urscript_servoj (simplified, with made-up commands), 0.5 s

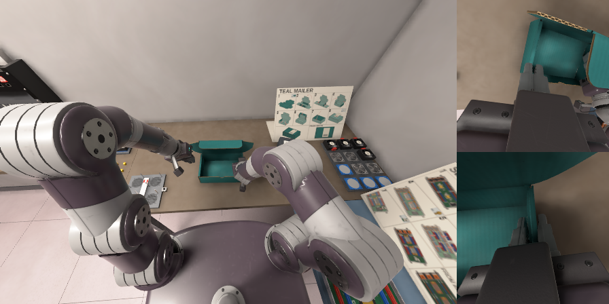R joints -23 -15 79 93 -124 27 140, 443 -116 887, 67 -12 -73, -1 -99 15, 18. L joints -1 15 -5 135 44 24 -36, 413 123 997, 29 -28 -91, 0 -95 30, 4. Torso joints 674. Base. Head -5 52. Camera 16 -6 1543, 61 -5 -79, -9 -100 0
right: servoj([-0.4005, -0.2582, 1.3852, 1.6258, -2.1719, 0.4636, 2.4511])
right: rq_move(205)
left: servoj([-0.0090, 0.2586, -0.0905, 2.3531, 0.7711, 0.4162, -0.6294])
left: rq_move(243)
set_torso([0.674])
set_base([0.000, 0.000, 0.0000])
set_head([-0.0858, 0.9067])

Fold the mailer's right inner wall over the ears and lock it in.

right: servoj([-0.3476, -0.2556, 1.3853, 1.6531, -2.4153, 0.4411, 2.7004])
right: rq_move(228)
left: servoj([0.0179, 0.2563, -0.0730, 2.3499, 1.1819, 0.4253, -0.9858])
left: rq_move(255)
set_torso([0.673])
set_base([0.000, 0.000, 0.0002])
